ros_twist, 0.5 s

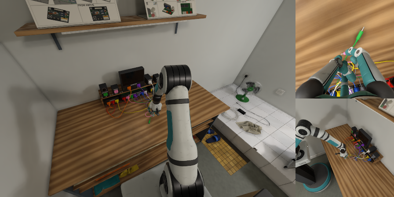R 582 -161 62, 6 3 -100, 94 33 7, 35, tips 0 28 100, 15 -5 147, 15 20 147, -15 19 147, -15 -5 147. Base. Camera 18 152 835, 67 -30 -68, -41 -91 0

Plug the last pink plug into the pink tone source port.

twist: {linear: {x: 0.024, y: -0.018, z: -0.026}, angular: {x: 0.06, y: -0.06, z: 1.63}}
gripper: {position: 0.036}
thumb: {thumb_x: 0.000, thumb_y: -0.002, thumb_z: -0.002}
index: {index_x: 0.000, index_y: 0.000, index_z: 0.000}
middle: {middle_x: 0.000, middle_y: 0.000, middle_z: 0.000}
ring: {ring_x: 0.000, ring_y: 0.000, ring_z: 0.000}
little: {little_x: 0.000, little_y: 0.000, little_z: 0.000}
cmd_vel: {linear: {x: 0.000, y: 0.000}, angular: {z: 0.000}}
